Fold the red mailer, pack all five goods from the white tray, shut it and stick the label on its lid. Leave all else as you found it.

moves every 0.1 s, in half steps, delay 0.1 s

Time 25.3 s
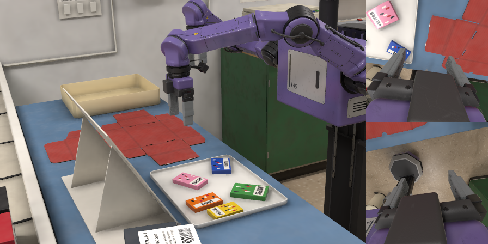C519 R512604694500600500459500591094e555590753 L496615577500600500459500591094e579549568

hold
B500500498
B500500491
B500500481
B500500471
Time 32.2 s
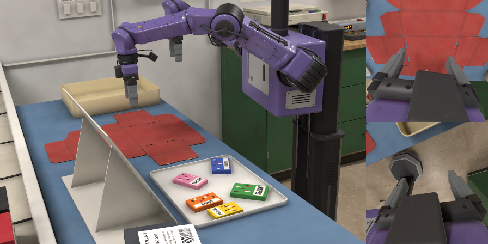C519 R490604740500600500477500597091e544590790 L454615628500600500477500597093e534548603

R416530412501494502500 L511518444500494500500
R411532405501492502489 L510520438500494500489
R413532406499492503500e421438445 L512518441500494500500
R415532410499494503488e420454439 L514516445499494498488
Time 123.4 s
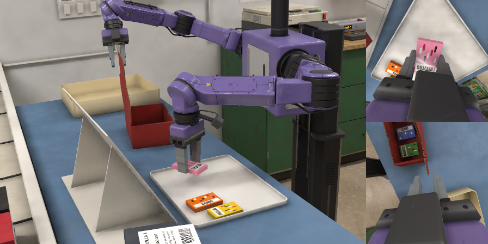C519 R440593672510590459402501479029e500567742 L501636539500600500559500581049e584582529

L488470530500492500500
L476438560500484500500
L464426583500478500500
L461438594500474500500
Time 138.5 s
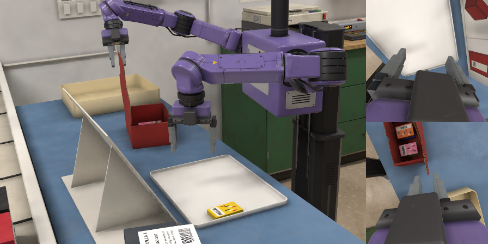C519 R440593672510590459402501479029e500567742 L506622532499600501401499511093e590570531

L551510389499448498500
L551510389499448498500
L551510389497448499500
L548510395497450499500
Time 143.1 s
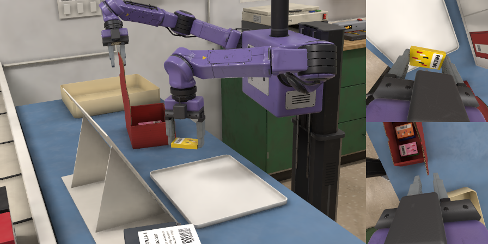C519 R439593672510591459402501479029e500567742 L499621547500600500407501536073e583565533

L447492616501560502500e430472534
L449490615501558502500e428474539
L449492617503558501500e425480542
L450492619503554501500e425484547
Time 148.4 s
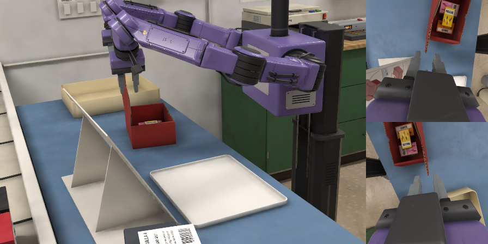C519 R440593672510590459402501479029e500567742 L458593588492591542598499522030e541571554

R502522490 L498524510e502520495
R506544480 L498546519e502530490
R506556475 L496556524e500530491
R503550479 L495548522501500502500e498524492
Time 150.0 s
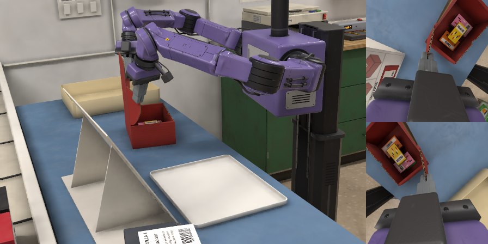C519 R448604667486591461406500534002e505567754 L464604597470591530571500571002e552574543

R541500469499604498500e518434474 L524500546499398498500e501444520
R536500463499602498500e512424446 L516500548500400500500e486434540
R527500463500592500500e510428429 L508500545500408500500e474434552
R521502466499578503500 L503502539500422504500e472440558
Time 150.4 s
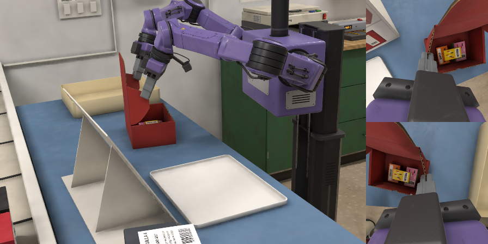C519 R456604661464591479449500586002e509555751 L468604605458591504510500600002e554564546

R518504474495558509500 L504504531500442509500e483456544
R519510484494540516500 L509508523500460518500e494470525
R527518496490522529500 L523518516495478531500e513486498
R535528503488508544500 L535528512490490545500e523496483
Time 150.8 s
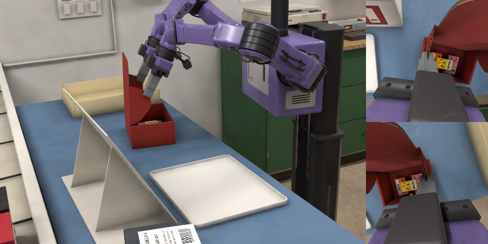C519 R459605657451587492483500599002e512545740 L469605611452587487473500596002e550555554

R539536508488502550500 L540536510489498552500
R537538509489500547500 L537536509490500549500
R527530505491500537500 L525530506493500537500
R514520502493500523500 L515520504496500524500
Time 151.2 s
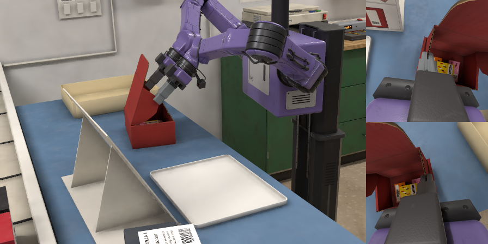C519 R466611658426566487484502599002e516541742 L477611613427566481472497596002e554555551

R507510501496500511500 L505510502
R503504501499500503500 L503504501499500503500
hold
hold
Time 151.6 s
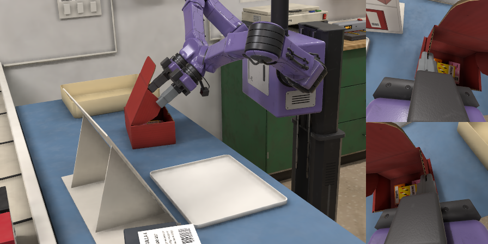C519 R468613658421560485484503599002e516540740 L478613613423560480472497596002e553555551

hold
hold
R500500500500500500524
hold
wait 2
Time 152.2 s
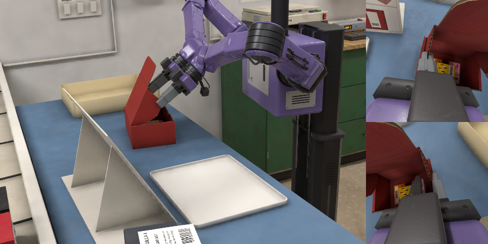C519 R468613658421560485484503599026e516540740 L478613613423560480472497596002e553555551

R516484506502496499500
R546458518506490495500e531490547
R558440532514478491506e545502585
R542438546522462485500e544530612
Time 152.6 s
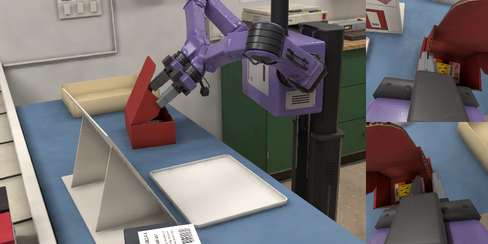C519 R469612659422561485483502598026e519539743 L478613613423560480472497596002e554555551

R518446551529452482507e536554618
R502454550531446481500e526564601
R493458541532444478507e516556570
R485458529532444478500e504536536
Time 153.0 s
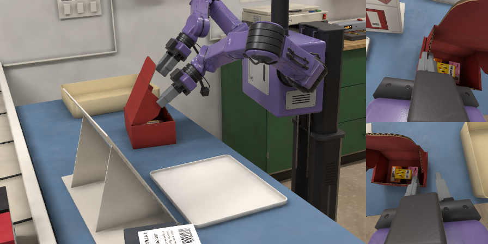C519 R477599669435572475454489588038e526547764 L478613613423560479472497596002e554555551

R474458515533446480511e488514503
R464458499533446480500
R456460488533446480511
R452460479531446481500
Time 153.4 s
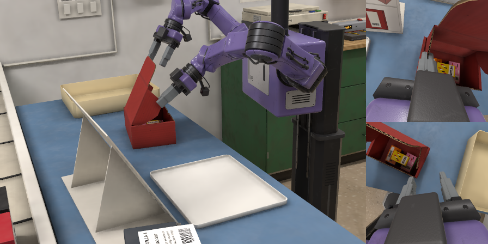C519 R472591672456585472424482563056e525551766 L478613613423560479472497596002e553555551

R449458476531446481512
R448458474531446481500
R452464465531446481508e448486392
R458472449531446481500
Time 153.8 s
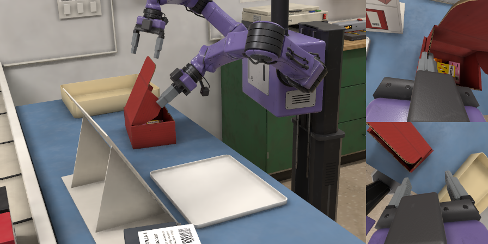C519 R463583668478595479405484528079e516546751 L478613613423560479472497596002e553554551

R469488426527452483500
R487506402523460487500
R502522388518468491500
R509528385516472492500
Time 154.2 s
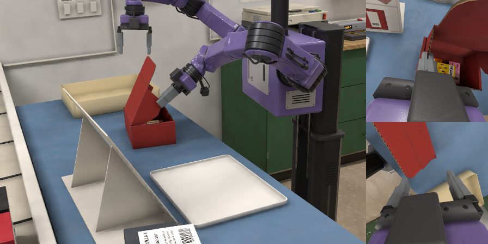C519 R457580655495600492400494493087e508545725 L478613613423560479472497596002e553554551

R513532405510480498500e495526396
R516534446502490510500e497510475
R522536481495500522500e499490545
R526538499490506531500e502478574
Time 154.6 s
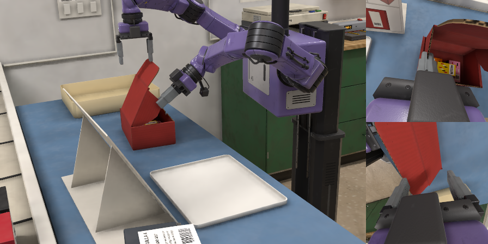C519 R460584639499600501403499476089e507548706 L478613612423560478470497595003e553554552

R526540503490506534500
R522538505490504534500
R518536505491502533500
R511530504492500530500
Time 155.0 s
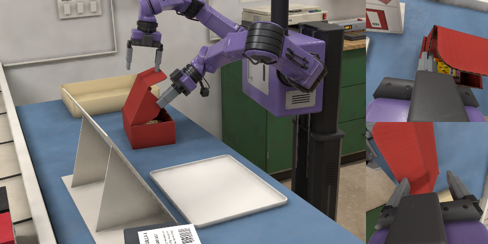C519 R465591639480598496405479478087e508545718 L478614613423560479472497596002e553555551

R505526502493500523500
R501518502497500517500
R498512501498500510500
R498508501
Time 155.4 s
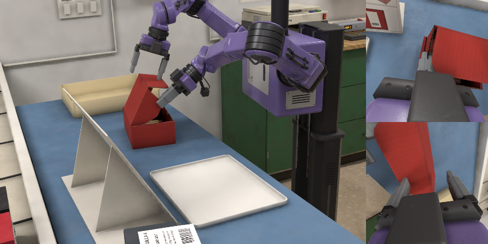C519 R466595639464593492409463480086e509543724 L478614613423560479472497596002e553555551

L498498501502500499524
hold
hold
hold
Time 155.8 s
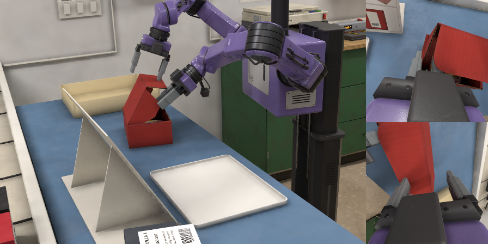C519 R466596639462592491410461480086e510543725 L478614613422560480472497596026e553555551

L516488501499504498505
L544470504497514495500e540498472
L554466497496528491511e564514448
L542482482491544486500e578544427
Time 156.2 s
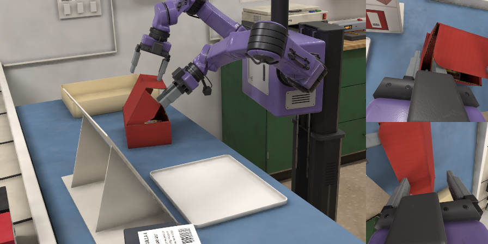C519 R466596639463592491410462480086e510543725 L479612613422560481474498597031e556554549

L525502468490554483511
L513516463490558483500
L508518465490560483510
L506518466490560483500
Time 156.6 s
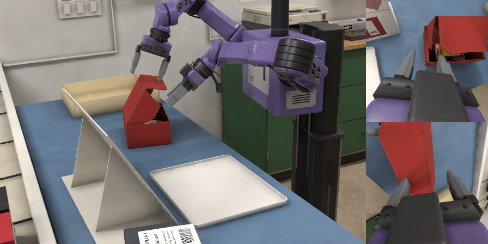C519 R466596639462592492410461480087e509543725 L487610609426567503508505600053e572564536

L500518471488560484508
L492520475488560484500
L481522483488560484506
L472522489490560483500e468506507
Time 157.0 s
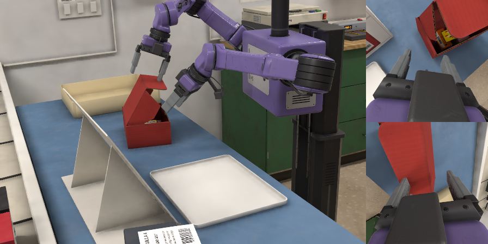C519 R466596639462592492410461480087e509543725 L488613603440576524546509588071e581572531

L463524496488560484505e444502513
L456524501488560484500
L453526504488560484505
L452526505488560484500
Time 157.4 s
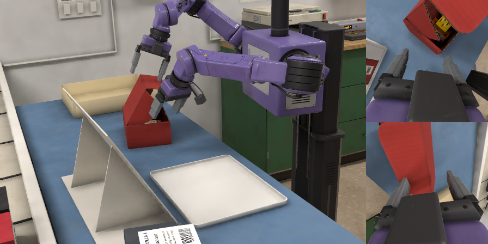C519 R466596639462592492410461480087e509543725 L481618601461584538578508563082e572573533

L453534509490556485503
L457548516491550486500
L468552517494536492500
L483540515
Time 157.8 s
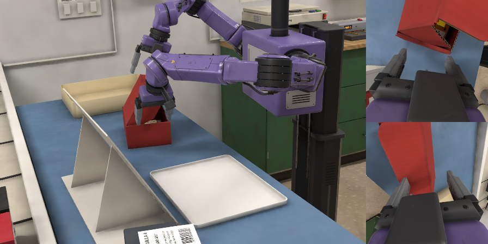C519 R466596639462592492410461480087e509543725 L473623603483589542594502533090e555573542

L494524510e487514506
L498514505
L499508503
hold
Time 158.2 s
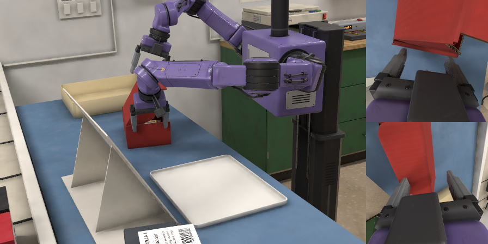C519 R466596639462592492410461480087e509543725 L470630605491590542598500521090e550575544

L499508503
hold
L499508503
L499506503
L499498503
L499490503498500501500
L495490504498504501500
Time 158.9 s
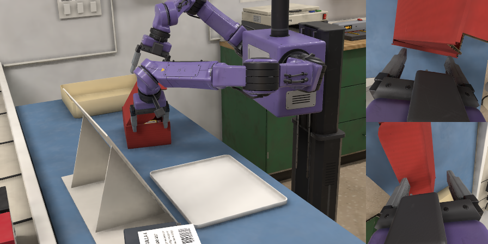C519 R466596639462592492410461480087e509543725 L470630605491590542598500521089e550575544

L492496506498506501500
L492506506
R498506501 L494510507500502500500
R496522506499504507500 L498512505
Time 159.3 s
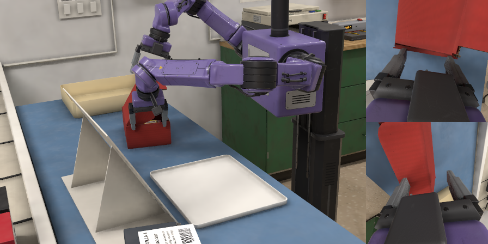C519 R466596639462592492410461480087e510543725 L469629606492591542598500519090e548575546

R494540512497508512500e495506513 L498514505
R495554513496506515500e493508514
R498558510498502514489e494510510
R501558506499500512500e495508503
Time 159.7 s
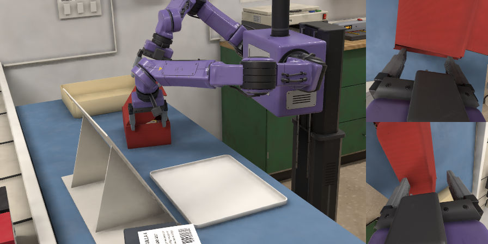C519 R466602640456590492412456483087e509544726 L469629607492590542598500518090e548575546

R502554504500500509484e495508498
R504546503e495508498
R505540502499500503496e495508498
R508540503e495508498
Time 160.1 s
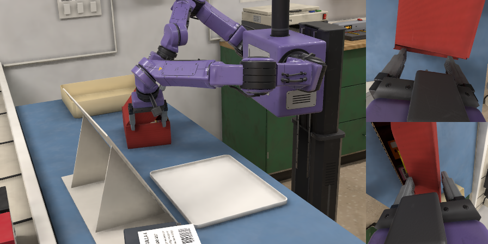C519 R467611641451587491415450484063e508545727 L469629607492590543598500518090e548575546

R511544504e492508497
R513546505e493508494
R513544505503500496500e493508494
R512536506503500483500e489514496
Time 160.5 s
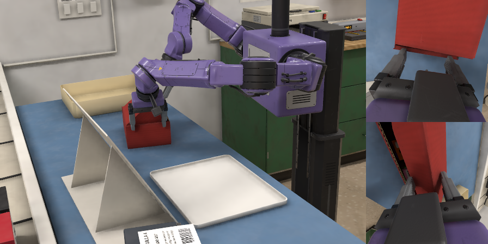C519 R470618642450586491415449484060e507546726 L469629607492590542598500518090e548575546

R509522505505500469500e486520498
R505516502507500463500e483524497
R508518503506500466520
R517524503504500476500
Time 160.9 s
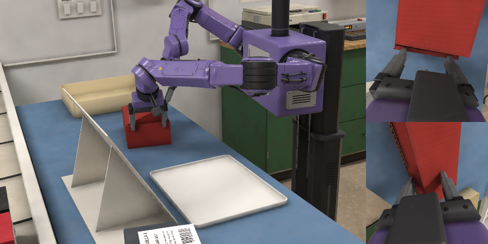C519 R472622642461592493410460483060e505549726 L469629607492590542598500518090e548575546

R522526505502500486511
R525530506
R520530504
R512528503
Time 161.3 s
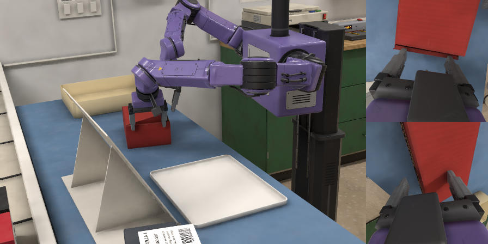C519 R476627643474596495405473482089e503551725 L469629607492590542598500518090e548575546

R505526502
hold
R498510501
hold
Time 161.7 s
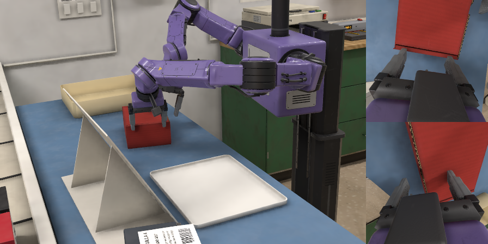C519 R478631643474596495405473482088e503552725 L469629607492590543598500518090e548575546

hold
hold
R491474500500510496496 L509480476491494509496
R484446499497522495490e512482497 L519448451484490518488e556476464
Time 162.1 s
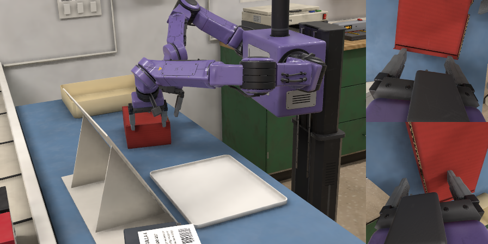C519 R478632643474596495405473482088e503552725 L469629607492590543598500518090e548575546

R476438496497538493500e514478491 L531430430477484531500e583472451
R476450496495548494494e511480481 L541438423472480538493e596480450
R473464495497554493500e511482472 L542452416468476544500e603492451
R469472495494554492494e509486472 L536464408466474545494
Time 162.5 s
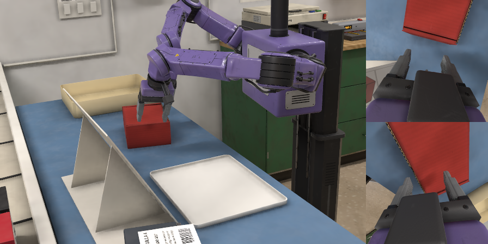C519 R475623643477597498403477499073e505549723 L473620598477592531596516524071e561571538

R466476494494554492500e509490472 L530472399466474545500
R467476496494554492494e507492472 L525478390465476543496
R470476497494556492500e507494472 L523482381465476543500
R470474497494556492494e506494471 L524486373465476543495
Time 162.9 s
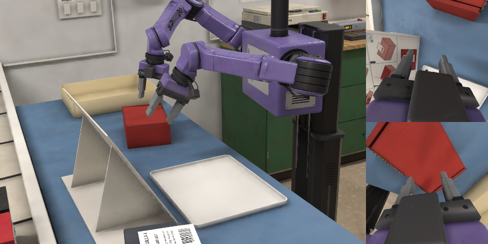C519 R468617642483599502409483539060e507546718 L480613577444583502579552532061e581575531

R469476495494554492500e504498471 L524488369466474545500
R469476495494554492493e503500470 L524486369466474545496
R469476495494554492500e503502470 L524486369466474545500
R469476495494556492494e502504468 L526486368467476542496
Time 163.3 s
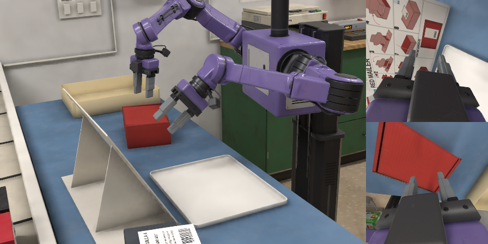C519 R462612641490599503429490570047e508546712 L484610553424561476554579529052e600586528

R469476495494554492500e501506469 L529488371469478541500
R469476495496554491494e498510468 L532490372472480538496
R468476493495554494500e498512468 L536494376476486534500
R471478494495552494500e497514470 L540500379480492527497
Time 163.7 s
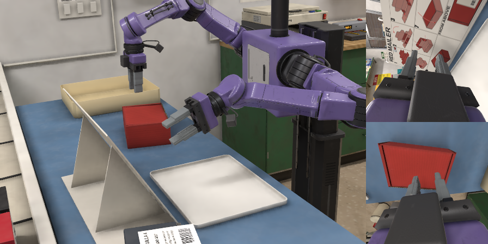C519 R456608640497600502458497591035e508547706 L489607528417532455527595517044e616597532

R482486495496534495500 L543506382486500518500
L547510385490504511497
R500500500500502500500 L549514388494510507500e546528531
L550516392498512505497e536516525
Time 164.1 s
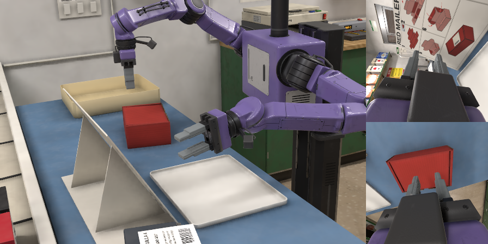C519 R453605639500600500482500598035e508549702 L497608506414516451514599508038e628603538

L549516393500514504500e524492513
L549516393499514503497e513452498
L545514399497514504500e497416488
Re500500500 L539512406496512506500e482404480
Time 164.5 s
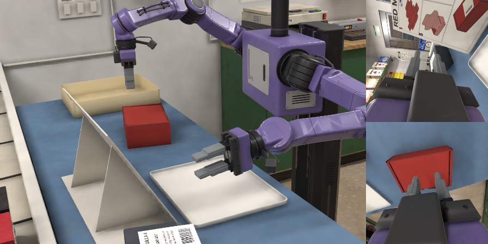C519 R453605639500600500481500598035e508549702 L506612485410513459512599506032e633602540

L531520412497514504500e462424476
L525528404498516505500
L515544402498520505500
L502556406499524507500
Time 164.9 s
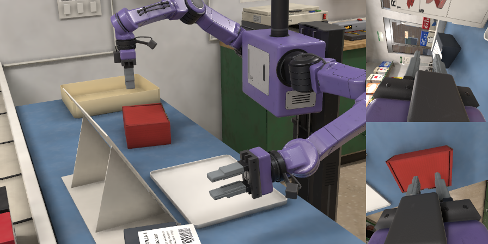C519 R453605639500600500481500598035e508549702 L513615466406509467509600503032e627587536

L494552423499520507500
L495530456500512504500
hold
hold
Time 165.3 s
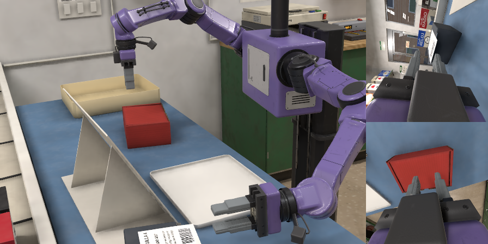C519 R452605639500600500481500598035e508549702 L512624452402505480505600502032e609592529

hold
hold
hold
R497500499 L500502500
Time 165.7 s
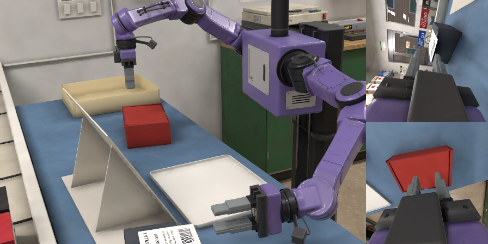C519 R453605639500600500481500598035e508549702 L513624452402505480505600501032e608592529

R498500501 L502500499
L502500499
R498502501
hold
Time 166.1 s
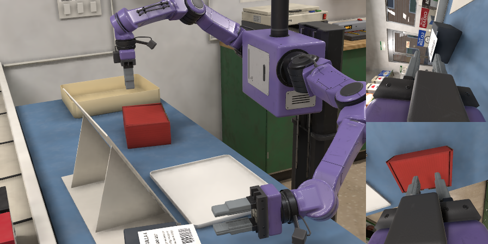C519 R452605639500600500481500598035e508549702 L513624451402505480505600501032e608592529

hold
L479516499498500501500
L458530496
R500500500 L438532492
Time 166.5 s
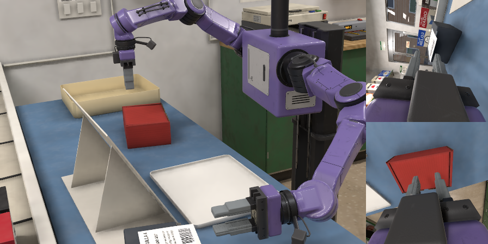C519 R452605639500600500481500598035e507549702 L512625451402505480505600501032e607593529

L434520487
L454506491
hold
hold
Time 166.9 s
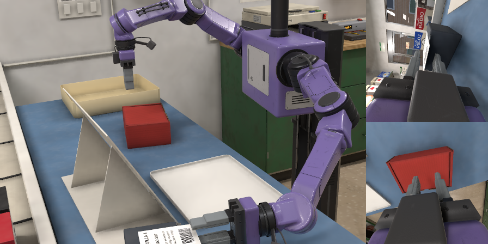C519 R452605639500600500481500598035e508549702 L501630449402505481505600501032e594597528

hold
L500500500
L498502501499500498468
hold
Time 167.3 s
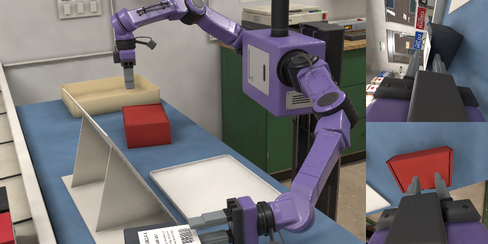C519 R452605639500600500481500598035e508549702 L501629449402505480505600501032e594597528

hold
L502502499
L502502499500500500500
L503498501
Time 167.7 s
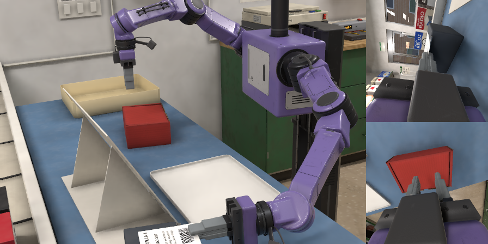C519 R452605639500600500481500598035e508549702 L500629449402505480505600501000e594597528

L505492502
L510482502
L515470504
L524456504
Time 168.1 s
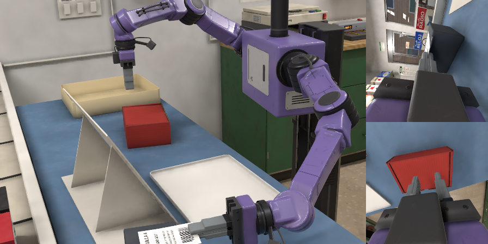C519 R452605639500600500481500598035e508549702 L501628449402505480505600501000e596596528

L525452506
L522458505
L515466504
L512470503
